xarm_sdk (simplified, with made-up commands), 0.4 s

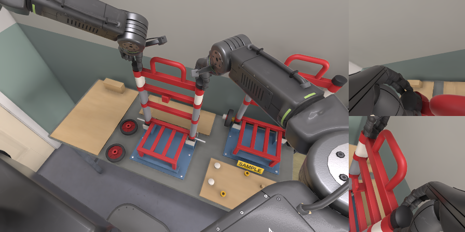R 582 -99 455, -1 -1 -100, 74 67 -1, 31, tips 11 16 105, 20 59 106, 6 60 106, -8 34 56, -18 33 50. L 556 133 456, 0 0 -100, -62 -79 0, 30, tips 14 -17 105, 20 -59 106, 5 -60 106, -8 -34 55, -18 -33 49. Base. Camera 162 -223 890, 50 27 -83, 47 -88 0
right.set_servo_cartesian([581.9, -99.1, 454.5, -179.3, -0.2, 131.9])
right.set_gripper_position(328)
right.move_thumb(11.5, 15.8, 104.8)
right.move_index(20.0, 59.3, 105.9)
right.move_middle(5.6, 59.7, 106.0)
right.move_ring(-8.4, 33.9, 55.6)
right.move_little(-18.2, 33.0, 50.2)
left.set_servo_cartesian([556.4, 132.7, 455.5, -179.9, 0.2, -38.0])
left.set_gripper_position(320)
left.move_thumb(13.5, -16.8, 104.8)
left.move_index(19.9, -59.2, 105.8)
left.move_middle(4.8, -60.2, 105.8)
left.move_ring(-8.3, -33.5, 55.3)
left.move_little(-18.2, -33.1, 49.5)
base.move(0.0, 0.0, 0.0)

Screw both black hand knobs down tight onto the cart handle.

right.set_servo_cartesian([581.0, -97.3, 455.7, -179.4, 0.4, 79.2])
right.set_gripper_position(154)
right.move_thumb(14.4, 35.1, 100.6)
right.move_index(19.2, 50.3, 103.5)
right.move_middle(4.6, 50.9, 103.1)
right.move_ring(-8.4, 33.9, 52.3)
right.move_little(-17.2, 33.0, 48.2)
left.set_servo_cartesian([555.5, 133.2, 455.5, -180.4, 0.0, -90.7])
left.set_gripper_position(140)
left.move_thumb(13.7, -34.9, 99.8)
left.move_index(18.9, -53.0, 103.7)
left.move_middle(4.7, -52.3, 102.7)
left.move_ring(-8.2, -33.6, 52.3)
left.move_little(-17.2, -33.1, 47.5)
base.move(-0.1, 0.0, 0.0)
